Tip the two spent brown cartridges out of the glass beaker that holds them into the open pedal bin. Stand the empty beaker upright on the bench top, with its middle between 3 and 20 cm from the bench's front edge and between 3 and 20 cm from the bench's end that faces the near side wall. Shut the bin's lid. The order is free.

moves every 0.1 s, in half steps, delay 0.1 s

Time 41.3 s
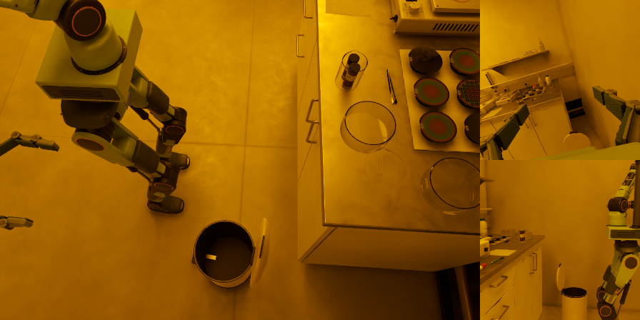C566 R408647306599507488488502401138e361577368

hold
R506500502
R514504507500498502500
R529508512500496504500
R545510519500496506500
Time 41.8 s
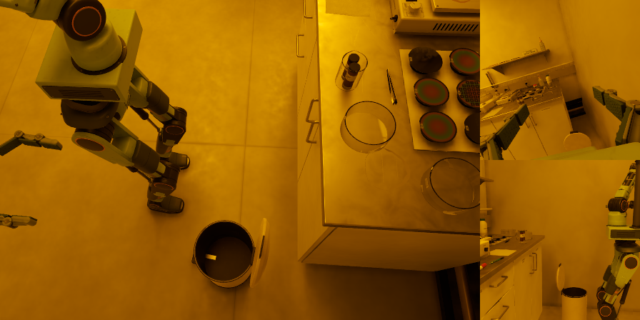C566 R410648307599508489489502401138e362576368

R564514527499496508500
R580518534499492510497
R589522540499490510500
R593522543497492512495
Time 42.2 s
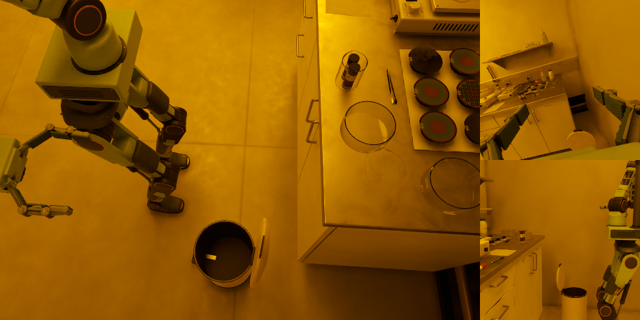C566 R425651313599514494494501400138e368572369

R595522545497492512500e539478513
R593522547499490512500e537480511
R593524547499490512500e539482509
R593524547499492512500
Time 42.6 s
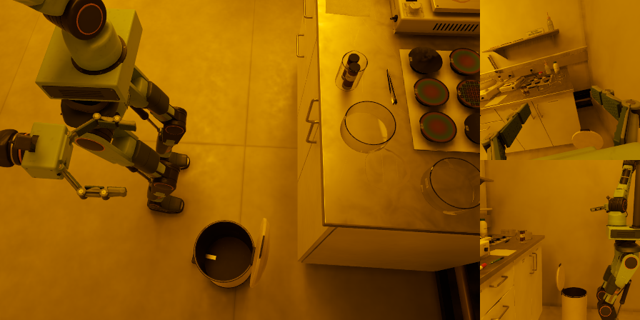C566 R446656324598522500501499400133e377568371

R593522551499492512500
R593522551499492512496
R593524551499492510500
R591524552497492510500
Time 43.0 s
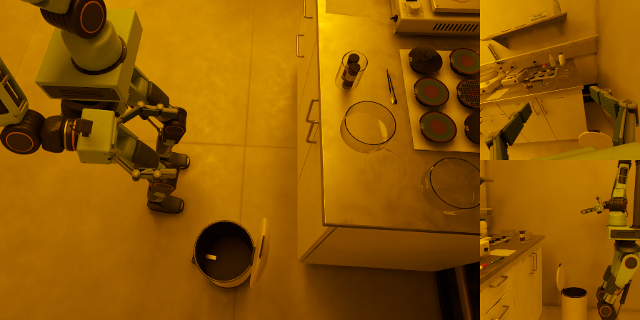C566 R467662335595530506507499400129e387565372

R588522554497492510500e534494500
R590522556499492510500e532498496
R588524556499494510500e535500492
R590524556499494510496e539502491
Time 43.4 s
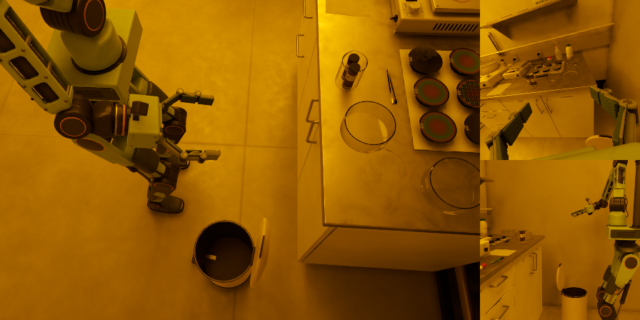C566 R486667347592537512514498401129e395564372

R586522558499494510500
R586522560499494508495
R584524560499494508500
R586524560499494508500
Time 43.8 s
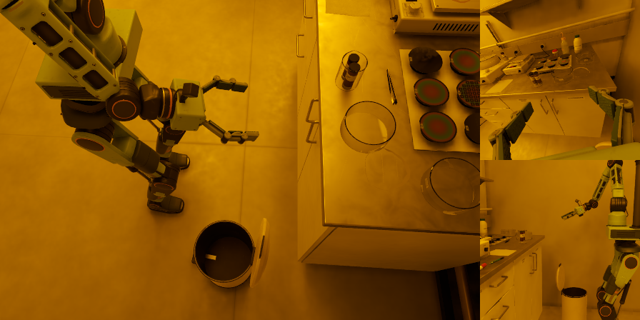C566 R505672360588544516519499402124e404565369

R586524560497494508500
R584522562497494508497
R584524566499494508500
R582524566500496506500e569524489
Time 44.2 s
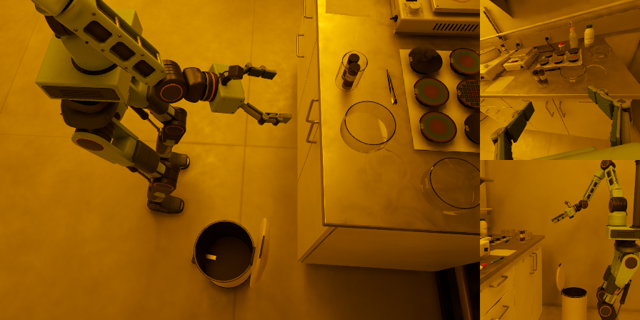C566 R524678374584550520524499403121e416568365

R580524566500496504500
R577522568500496504500
R578522566500498506500
R574522565498498506497
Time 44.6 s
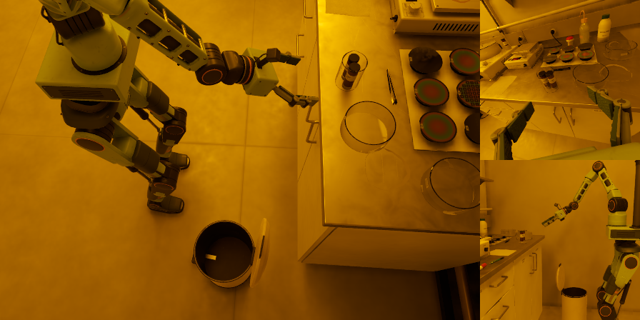C566 R541684389581554523528500404121e433574364

R564520557498498504500
R553516546500498502500
R540512533500498502500
R525508520
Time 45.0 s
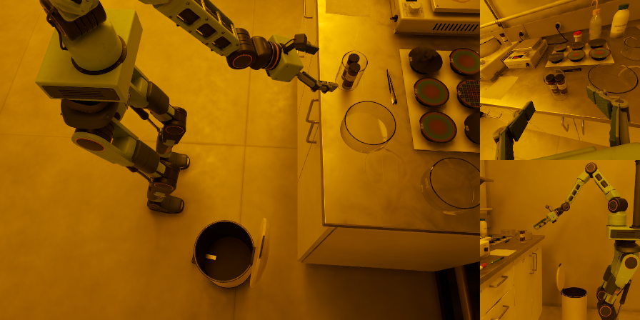C566 R554688401579556525530500405118e447578370

R513502511
hold
hold
R500500500
R500500500500500500497
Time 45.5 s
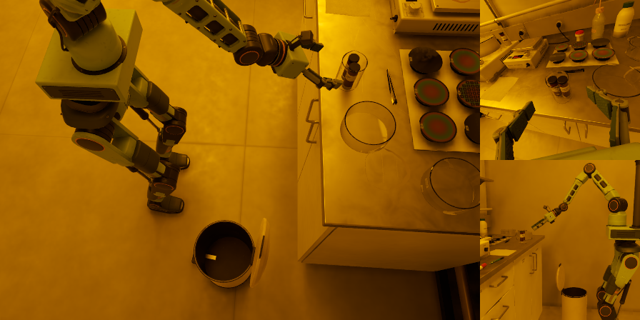C566 R557688403579557525530500405118e451579372

R506504502500500500497
R514510503500500500495
R528520508
R541530511500500500495
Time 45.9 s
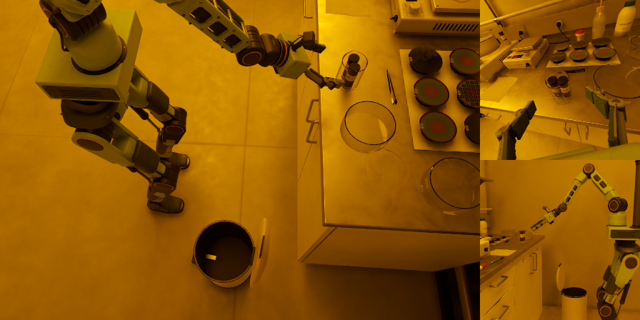C566 R559690404579557525530500405113e452580372

R551538516
R555540516500500500494
R551536516
R545532513500500500493
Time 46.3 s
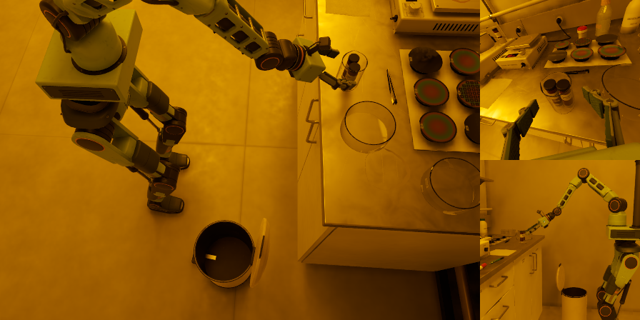C566 R570698407578557525530500405102e462588374

R535526513e533526522
R527520510500502500497e528516530
R520512507e520510523
R512508503e511506511
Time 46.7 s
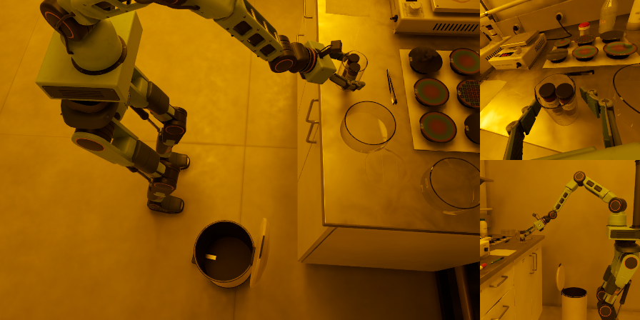C566 R578703410579557525530500405094e470594378

R506504500e506504504
R502502500e502502502
Re500500502
R500500500500500500460
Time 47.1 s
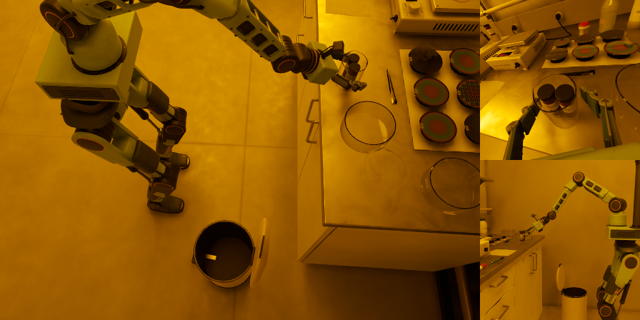C566 R579704410579557525530500405094e472596379

R500500500500500500460
R500500500500500500460
R500500500500500500466
hold
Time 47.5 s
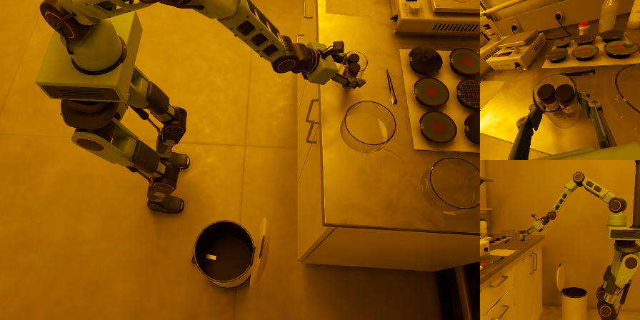C566 R579704410579557525530500405069e472596379

hold
hold
hold
R498490498
R496480496
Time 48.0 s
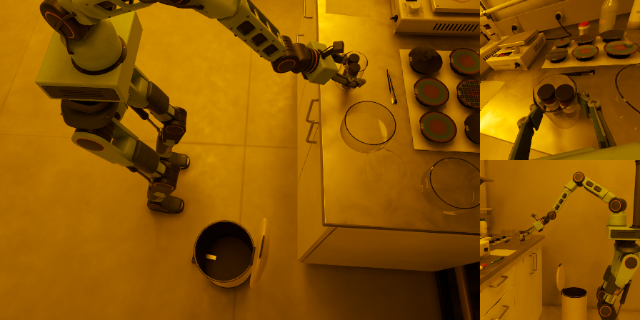C566 R579704410579557525530500405068e472596379

R493460491
R487446489500502500500
R481434481500504500500
R472432474500506500500
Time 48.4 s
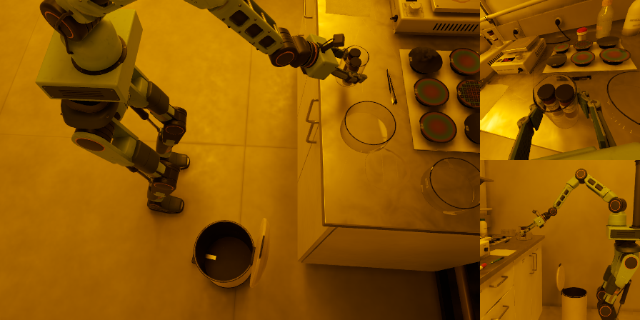C566 R576695408579557524529500404068e467590379

R463438459500506498500
R453450451500508498500
R442466440500510500500
R434482435500512500500e445468486
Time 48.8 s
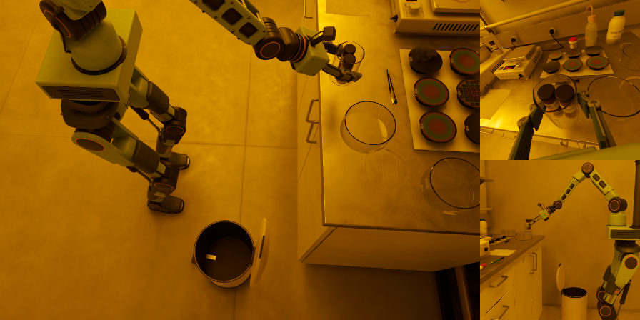C566 R567683399580556519523500403068e455579378

R431492429500512500500
R429498427500512500500
R427504425500514500500
R427506425500514500500
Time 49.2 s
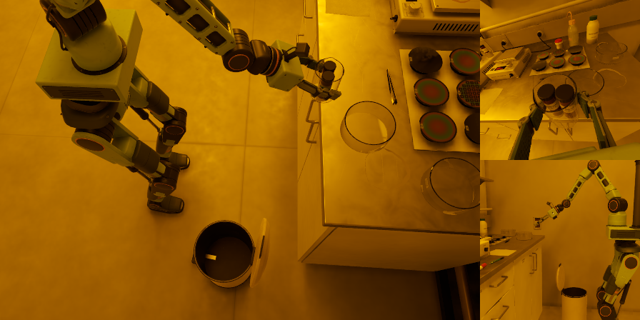C566 R552681383582556511513500401068e443572376

R429510425500514500500
R427514425500514502500
R429516429500512502500e465496480
R433516433500512500500e467498478
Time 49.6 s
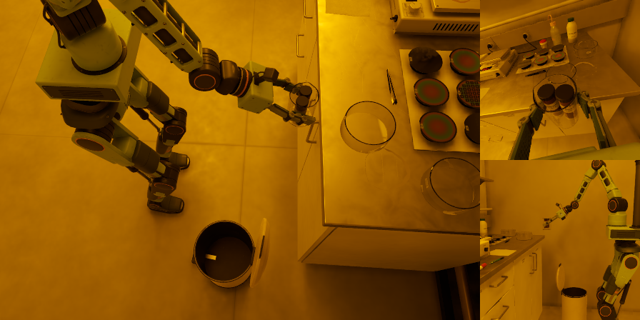C566 R536684367582557502503500400068e435569374

R446512444500510500500e475500482
R457510455500508500500
R470506470500506502500
R481504481
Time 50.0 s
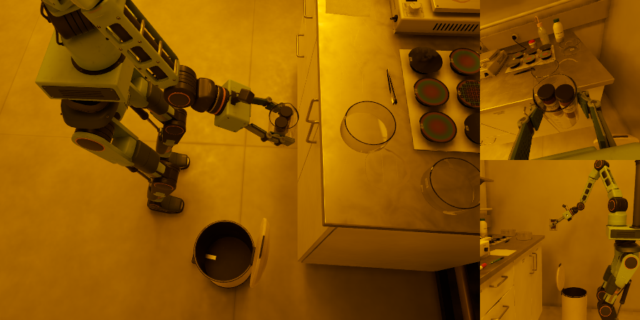C566 R524686355583556497496500400068e429569369

R491502491498502500500
R498500498
hold
hold
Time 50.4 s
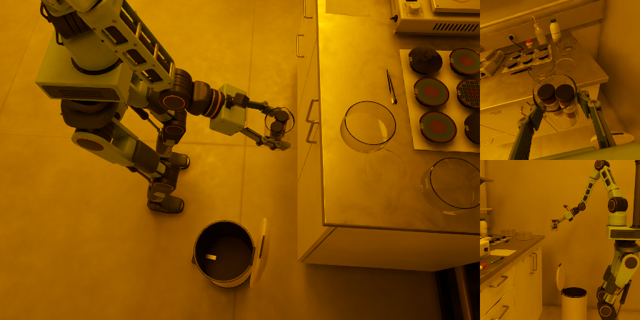C566 R523687353582556495495500400068e428569369

R500500500
R500504500
R500512500e498514502
R500522500e496524504
R498530500e496534504
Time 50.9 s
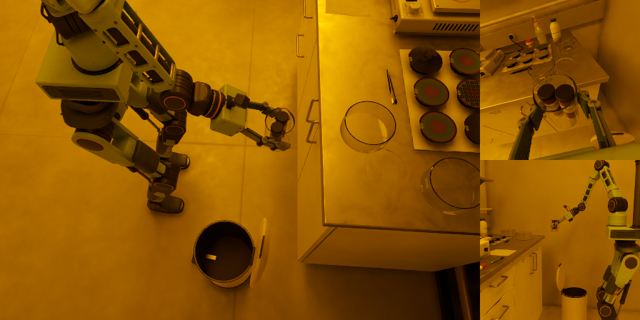C566 R523688353582556495495499400068e428570369

R500538500e500538500
R500548500e504544496
R500552500e506546494
R500548500e502546496
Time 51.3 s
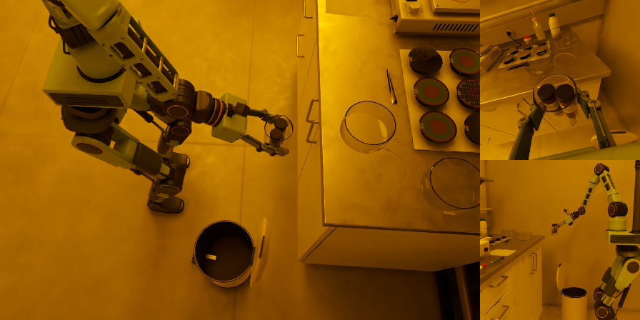C566 R523697353582556495495499400068e429579368

R500540500e498540500
R498538500e498538502
R498540500e500540502
R500538500e498540502
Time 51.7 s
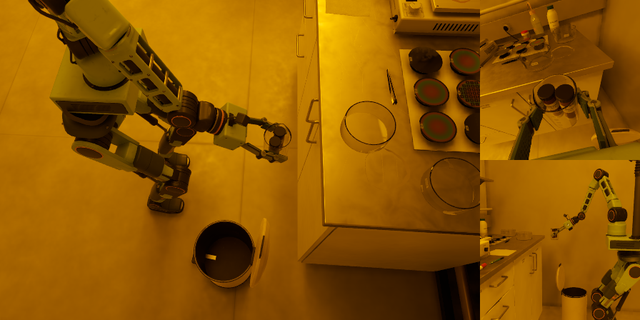C566 R523707353582556495495499400068e429589368

R500538500e498540502
R500542500e500542500
R500540500e500540502
R500540500e500540502
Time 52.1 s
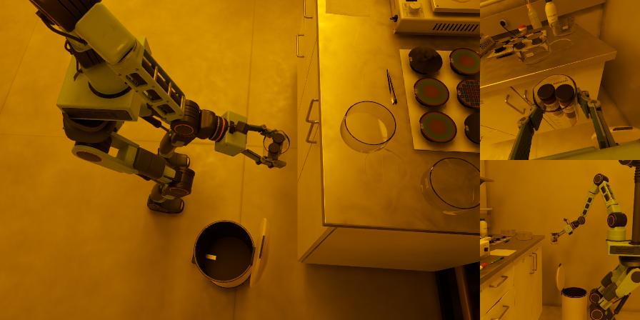C566 R523717353582556495495499400068e429598368

R498542500e498540500
R498542500e498542500
R500540500e498540502
R500540502e498540502
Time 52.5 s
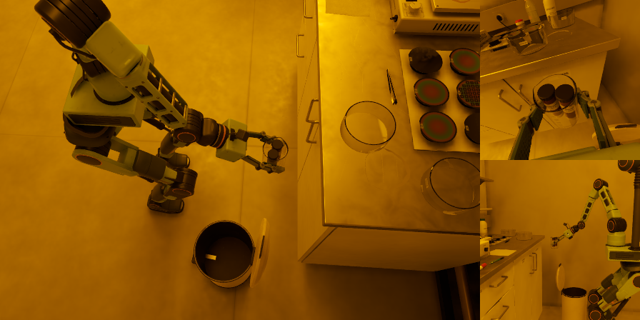C566 R523726353582556495495500400068e429607368

R500542500e500540502
R500542500e500540502
R500540500e498540500
R498540500e498540500
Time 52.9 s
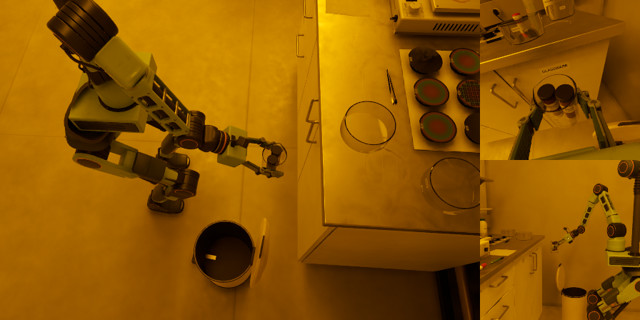C566 R523735353582556495495500400068e429617368

R498538500e498538502
R500536500e498538504
R500530500e493534508
R500520500e491524509
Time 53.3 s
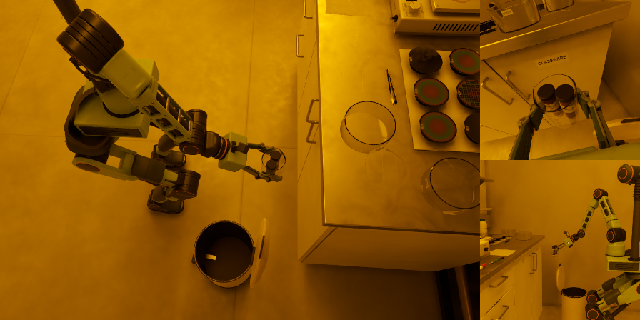C566 R523744353582556495495499400068e429625368

R500508500e496512504
hold
R500502500
hold
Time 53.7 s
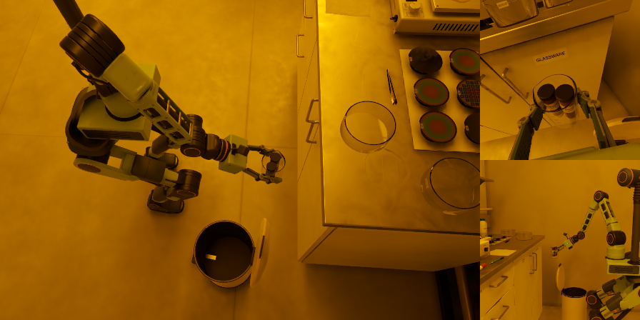C566 R523746353582556495495499400068e428629369

hold
hold
R494502496498498500500
R489506489492496499500
R481512481486494499500
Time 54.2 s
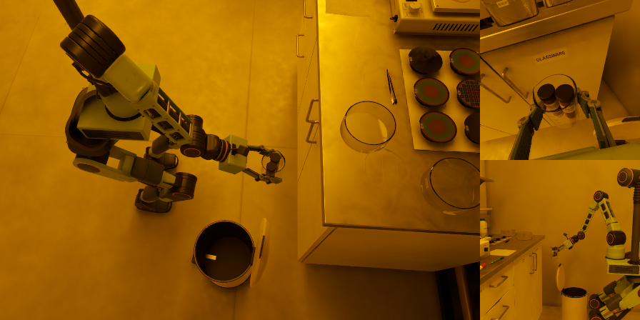C566 R522747353582556495495499400068e428629369

R474516474480490499500
R464522463474486498500
R459524459470484498500
R457526457468484500500
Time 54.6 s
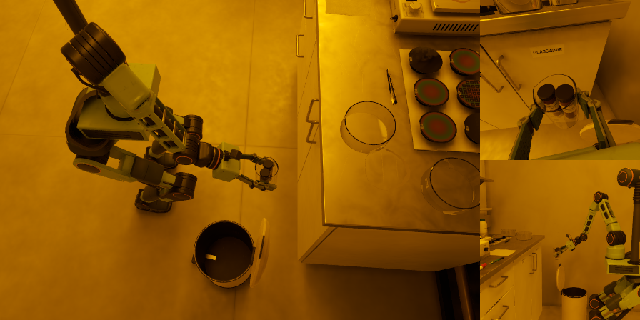C566 R517750347584554494503484401068e428631365

R457526455466484500500
R459526455466484498500
R457526457468484498500
R457524457468486500500e487530463
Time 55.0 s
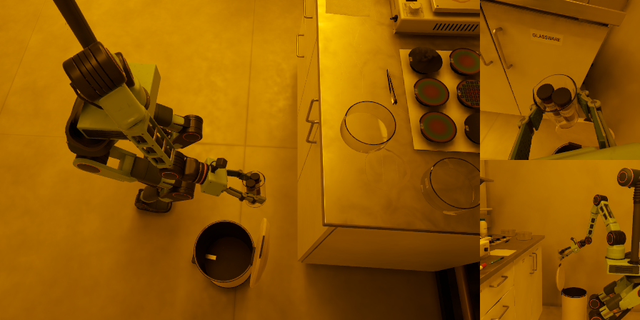C566 R508756338586551491515460410068e428636358

R459524457468484500500e487532463
R459526457468484498500
R461528459468484498500
R465532461468486498500
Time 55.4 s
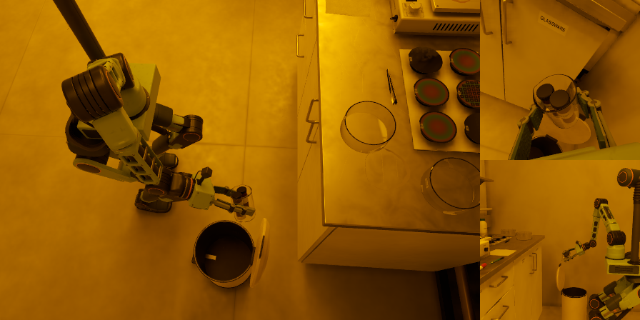C566 R498762328587547490524439425068e425643349

R472536466468488498500
R478544468466488498500
R486550473466490498500
R490554477466490498500
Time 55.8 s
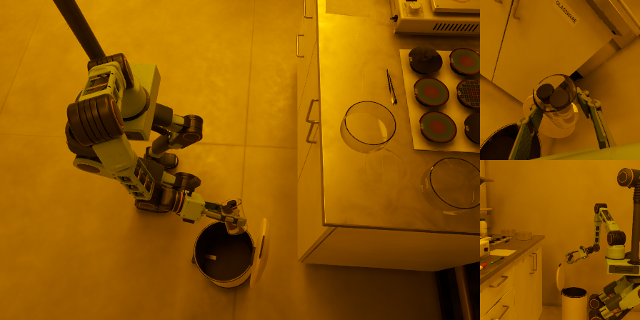C566 R492770320590542488530422445068e425653340

R492558477464490497500
R492558477464490495500
R494558477466490496500
R492556477466492498500
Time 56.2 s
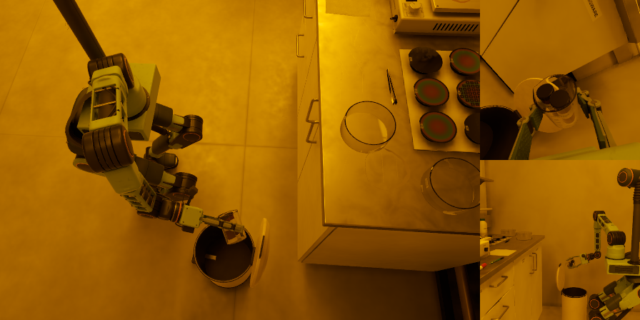C566 R490782315592536485530409471068e427670331

R492556477464492497500e496578476
R491556479464490495500e492580477
R491556479466490496500
R493554479466492498500
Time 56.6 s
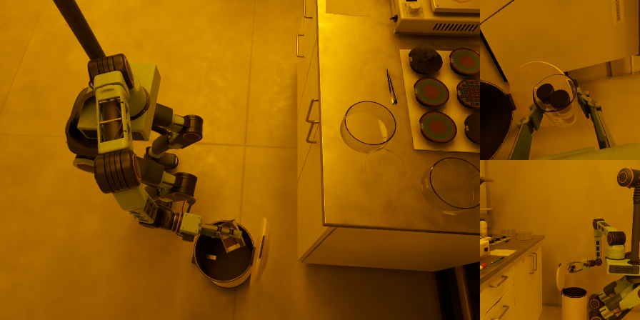C566 R489795310595528484528404498068e426688326

R494556477466494498500
R492556477466494498500
R491554479464496495500
R493544481464498495500
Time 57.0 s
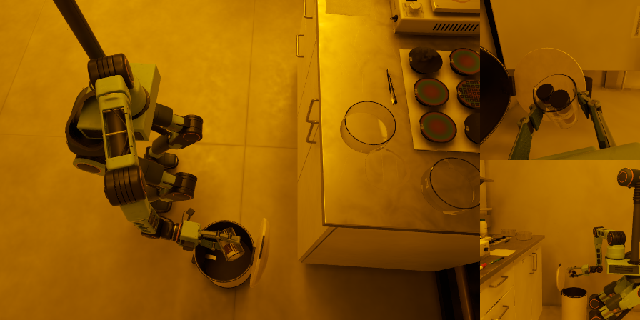C566 R487808305596521483525406525068e425706324

R493538485464498495500
R495526490464500497500
R498516494464500497500
R500506496464500495500
